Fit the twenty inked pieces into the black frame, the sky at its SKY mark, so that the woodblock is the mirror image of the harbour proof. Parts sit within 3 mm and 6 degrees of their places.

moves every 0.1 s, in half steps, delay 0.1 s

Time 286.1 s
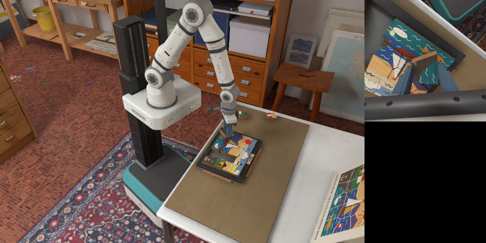C540 R541748521500600501465499594043e509606541

R437512412498412499500
R441512420498420501500
R451512431498432501500
R466510451498450501500
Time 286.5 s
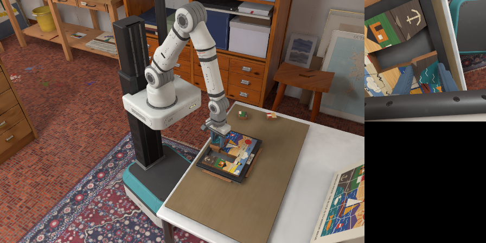C540 R529751505500600501419499559043e503607530

R479508469500470500500
R489506487500486500500
R497504495
hold
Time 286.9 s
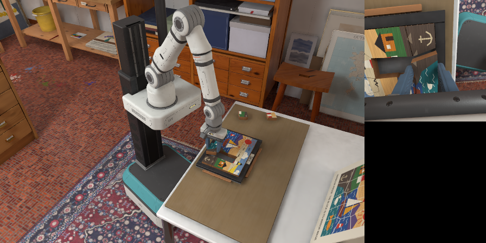C540 R526751500500600501412500547043e502608527

hold
R500506500499498502500
R500510500
R500518500
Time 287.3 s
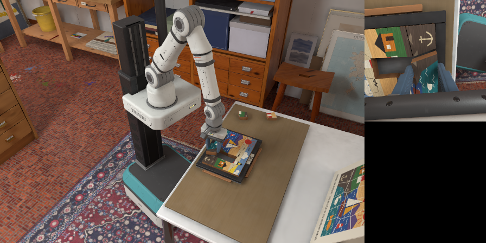C540 R526752500499600501411499546043e502608526

R500524500
R498526499
R498524499
R498518499
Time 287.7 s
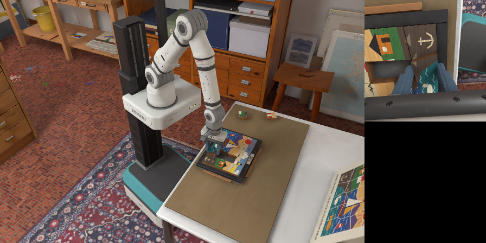C540 R526757500499600501411499546043e505612523

R498512499
R498508499
R500504500
hold
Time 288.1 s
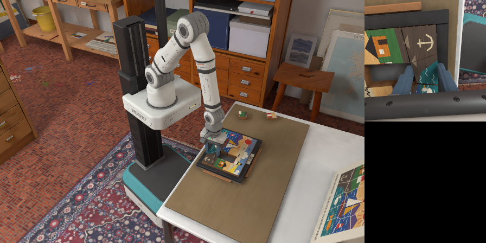C540 R526758500499600501411499546043e506613522

hold
R500502500500500500510
R500502500500500500508
hold
hold
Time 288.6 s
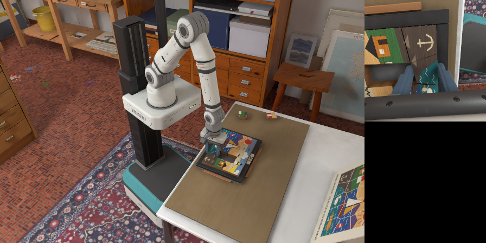C540 R526758500499600501411499546049e506613522

hold
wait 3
R500488500
R501472502500502500500
R504460509500510500500
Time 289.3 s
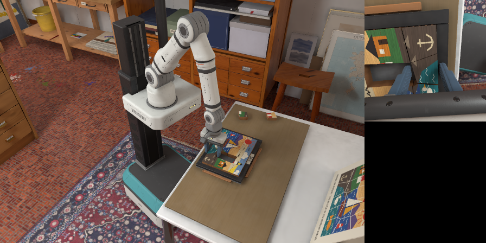C540 R526755500499600501412499547051e504610524

R511458520500520500507
R524472540500538500500
R534490557502558501500
R545500572502574501500
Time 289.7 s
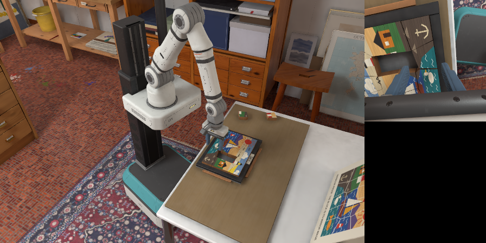C540 R531749508499600501427499569058e503606533

R551502580500584500500
R554502585500588500500
R554502585501590498500
R554502585501590498500
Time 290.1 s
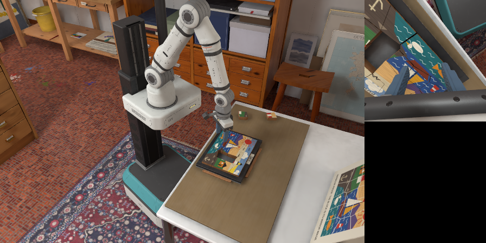C540 R540749523499600500474499597058e510605543

R554502585500590500500
R554504585502590501500
R554504585502590499500
R554504585501588498500
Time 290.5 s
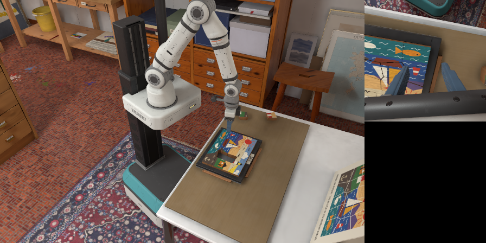C540 R551749541499600500539500592058e516606554

R554506585500588500500
R555510586501590498500
R554512583502588499500
R547514577502580499500
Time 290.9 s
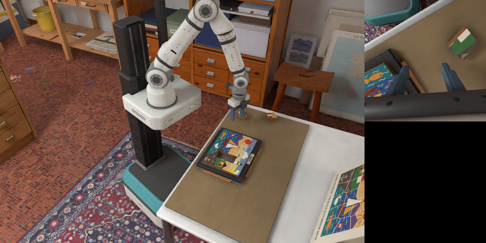C540 R562750559499600499587501550058e523609565

R540514565500570500500
R529512547500550500500
R519508530502530499500
R509504513502514499500
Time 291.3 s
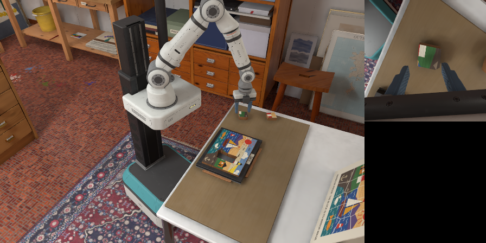C540 R570752571498600499600502508058e527613571

hold
hold
R500502500500500500500
hold
hold
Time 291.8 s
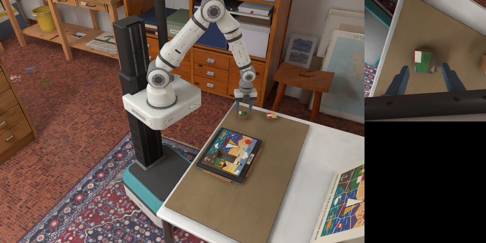C540 R571753572499600500600501504058e527613571

R500516500
R500530500
R500536500
R500530500
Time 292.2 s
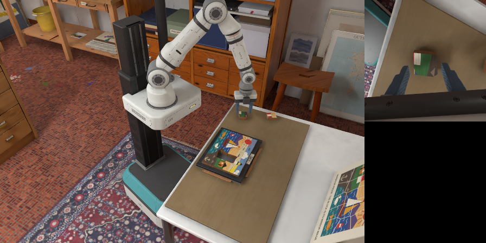C540 R571757572499600500600501504058e530616571

R500518500
hold
hold
R498502499500502500476
hold
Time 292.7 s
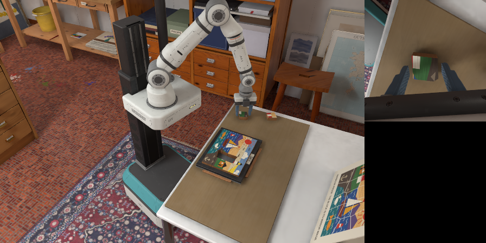C540 R571759572499600500600501504058e532617571

R500502500500500500500
hold
hold
hold
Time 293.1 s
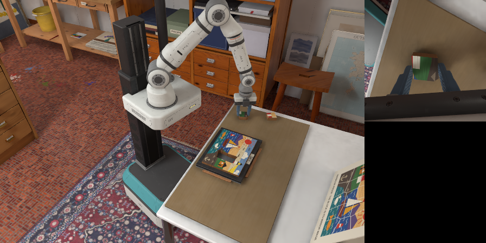C540 R571759572499600500600501503045e532617571

R500484500
R498464499
R497450497500496500500
R493448488500488500500
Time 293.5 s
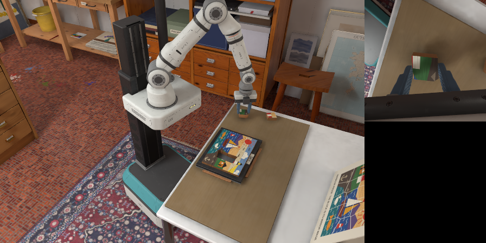C540 R570751572499600500600501506045e527613571

R488466470500468500500
R478486451500450500500
R469500431500430500500
R462502417500414500500
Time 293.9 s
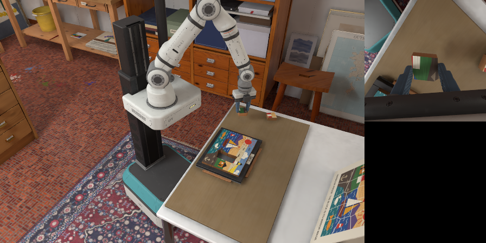C540 R566748562499600501592500538045e521608565

R458502410498406499500
R457502407498402499500
R457502407498402501500
R457502405498402501500
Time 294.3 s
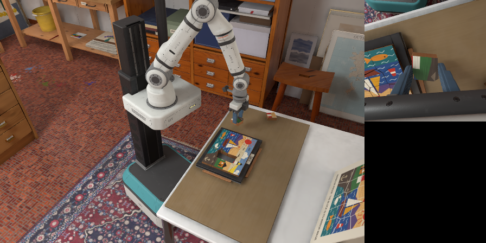C540 R557748543500600501546500589045e517607554

R457502405498402499500
R457502407498402499500
R459504408498402501500
R459506408498404501500
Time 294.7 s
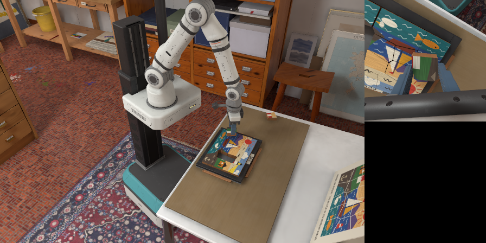C540 R547748521500600501468499595045e512607543

R457510405498404501500
R457512407498404499500
R462512417498412499500
R468512427498424501500
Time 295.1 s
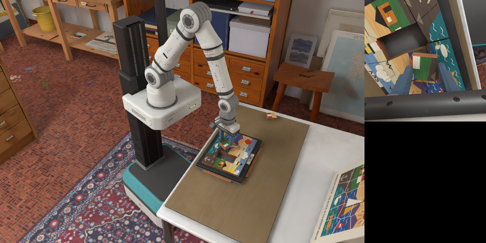C540 R540750505500600501420500561045e508609532

R477510448498446501500
R486508469499466502500
R494504486500484500500
hold
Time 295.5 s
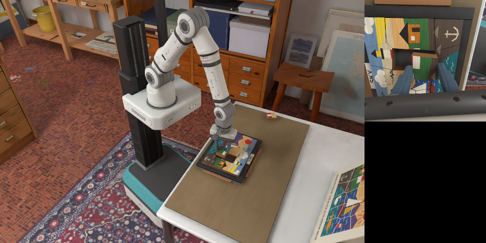C540 R536751497499600501406499535045e506610527

R500502500
hold
hold
R500506500
R500510500502500501500
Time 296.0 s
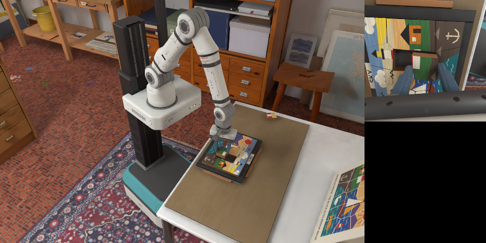C540 R536751497500600500407500535045e506610527

R500516500
R500520500
R500522500
R500520500
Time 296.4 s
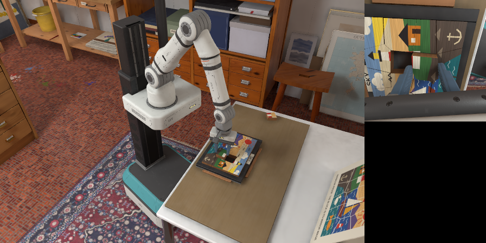C540 R536755497499600501407499536045e508613524

R500514500
R500510500
hold
hold
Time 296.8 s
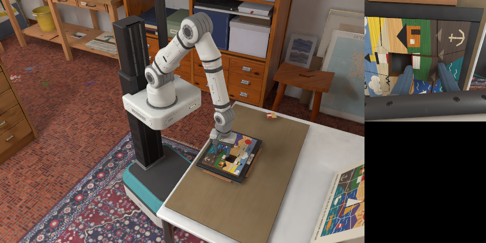C540 R536757497499600501407499535045e509614523

hold
R500502500500500500510
R500502500500500500508
hold
hold
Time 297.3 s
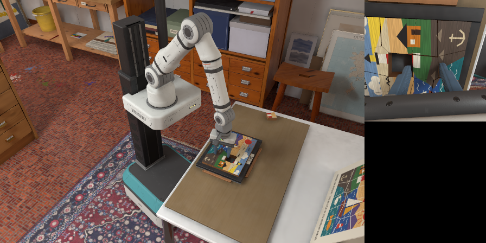C540 R537757497500600501407499535053e509614523

hold
hold
R500490500
R499478502
R506468508500508500500
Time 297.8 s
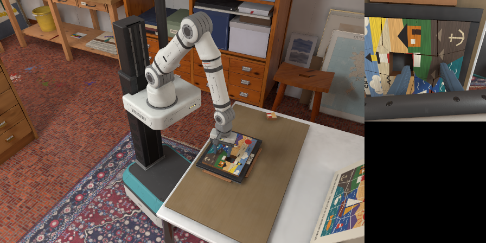C540 R536754497499600501407499535053e508612525

R518468517500518500505
R534478534500536500500
R551492549500554500500
R564500563500568500500
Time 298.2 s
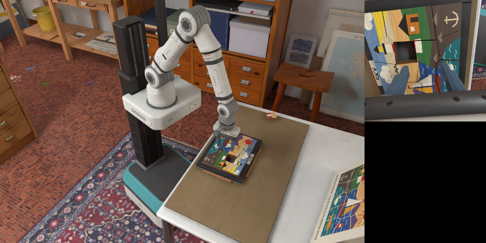C540 R543749504500600501418499558058e509609531

R572502569500576500500
R575502574502582501500
R575502574502582501500
R575502574501582498500
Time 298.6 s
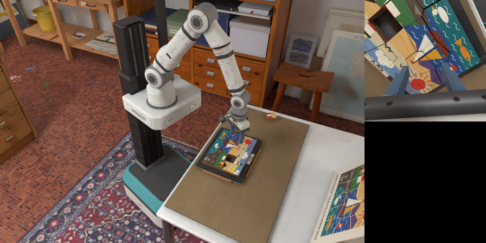C540 R559749519499600501463499593058e517611540

R575502574501582498500
R577502575500582500500
R578502573502582501500
R575502574502582499500
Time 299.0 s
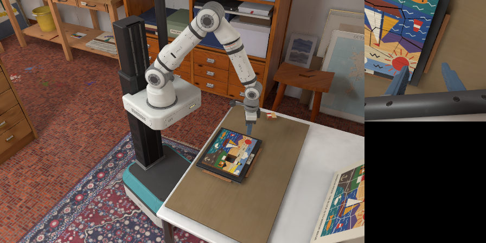C540 R575749534499600500522500598058e526614550

R573502574501582498500
R575504574500582500500
R575506574502582501500
R576510572501582498500
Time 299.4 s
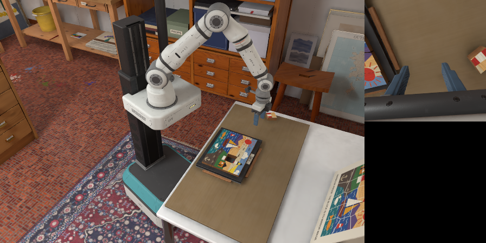C540 R591750550499600500573501568058e533619559

R574512572501580498500
R567514566500574500500
R557514557500564500500
R541512540501544498500
